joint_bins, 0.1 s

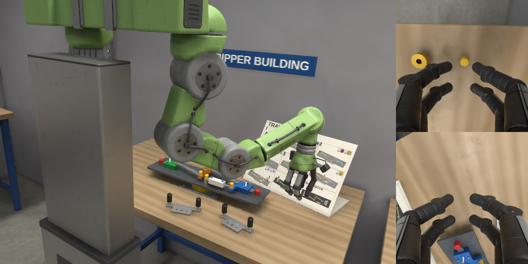R joints 30 -17 68 61 122 146 -68, 429 -397 1010, 0 0 -100, -94 34 0, 23, tips 19 -19 147, 18 19 147, -18 19 147, -18 -19 146. L joints 42 21 30 39 144 110 -78, 465 548 900, -1 0 -100, 100 1 -1, 28, tips 19 22 146, 18 -22 147, -18 -22 146, -18 22 146. Torso joints 836. Base. Camera -572 -625 1534, 80 51 -32, 55 -83 4

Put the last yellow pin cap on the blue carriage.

128 128 128 128 128 128 128 47 128 128 128 128 128 128 128 128 128 128 128 128 128 128 128 128 128 128 128 57 128 128 128 128 128 128 128 128 128 128 128 128 128 128 128 128
